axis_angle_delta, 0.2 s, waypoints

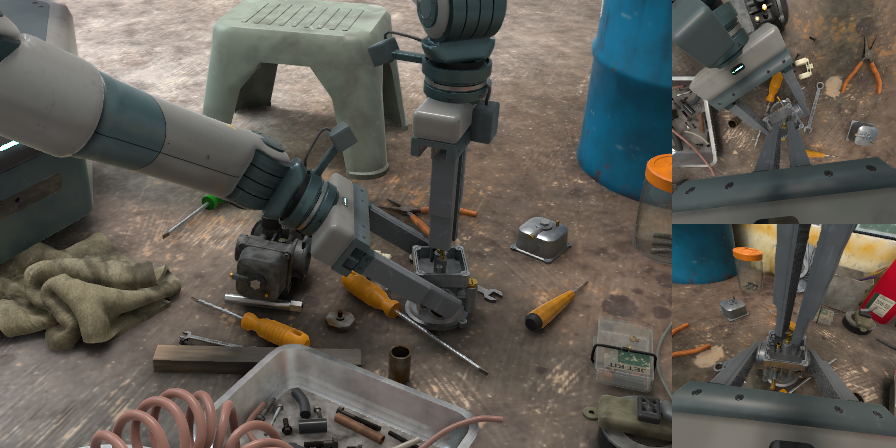R 756 187 45, 73 42 -54, 50 -87 0, 88. L 753 183 110, 0 0 -100, -12 99 0, 13. Camera 1064 -588 590, -44 75 -50, 86 51 1

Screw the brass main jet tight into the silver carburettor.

right position: 0.0 0.0 0.0; rotation: 0.46 0.89 0.07 0.2; gripper: 8.0
left position: -0.1 0.0 0.0; rotation: 0.00 -0.01 1.00 16.9; gripper: 1.3
